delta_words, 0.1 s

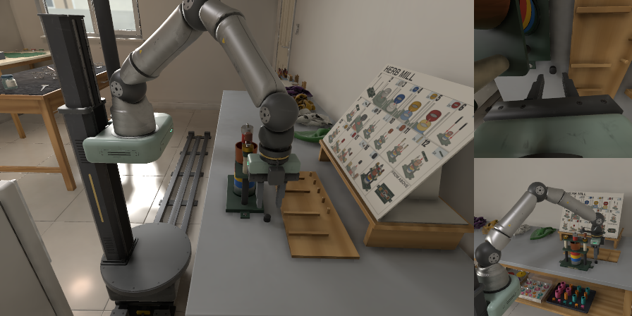R 89 382 498, 0 100 0, 100 0 8, 36. Base. Camera 1240, 1 47 88, 100 -3 0

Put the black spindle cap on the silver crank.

R down 15
